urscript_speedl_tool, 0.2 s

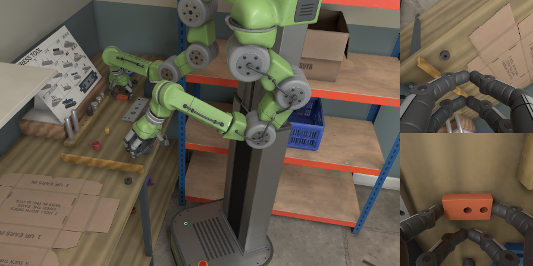R -348 964 1539, 7 95 29, -97 0 24, 56, tips 18 -34 146, 18 38 147, -18 8 147, -18 -6 147. L -195 792 910, -48 88 0, -63 -34 -70, 0, tips 18 10 146, 18 -3 146, -18 -6 146, -18 7 146. Base. Camera 985, 2 62 79, 100 -3 0

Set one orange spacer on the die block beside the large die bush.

speedl(in_tool([0.000, 0.000, 0.000, 0.00, 0.00, 0.00]), a=5) # right
rq_move(179) # right
set_thumb([0.000, 0.049, -0.016]) # right
set_index([0.000, -0.074, -0.021]) # right
set_middle([0.000, -0.068, -0.035]) # right
set_ring([0.000, 0.065, -0.037]) # right
speedl(in_tool([0.000, 0.000, 0.000, 0.00, 0.00, 0.00]), a=5) # left
rq_move(255) # left
set_thumb([0.000, 0.000, 0.000]) # left
set_index([0.000, 0.000, 0.000]) # left
set_middle([0.000, 0.000, 0.000]) # left
set_ring([0.000, 0.000, 0.000]) # left
set_base([0.000, 0.000, 0.00])
